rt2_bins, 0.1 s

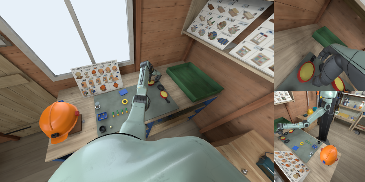R 551 -597 93, -2 -1 -100, -19 -98 1, 76, tips 20 9 149, 31 103 150, 8 104 150, -13 49 80. Base. Head -36 52. Camera 92 -44 780, 50 -36 -78, -59 -81 0

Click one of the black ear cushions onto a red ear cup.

0 112 122 129 128 126 130 88 128 128 128 128 128 128 128 128 128 128 128 128 128 128 128 128 128
